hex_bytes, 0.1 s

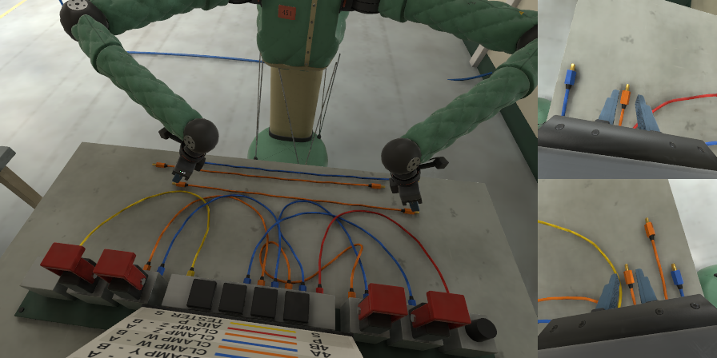R -269 703 532, -50 87 7, 14 0 99, 30. L 425 704 437, 49 87 -8, -16 0 -99, 30. Base. Camera 764, 1 81 59, 100 -1 0

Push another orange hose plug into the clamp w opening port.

7C28058658058017F7BA57C78048688087FE7F4BA5800800800
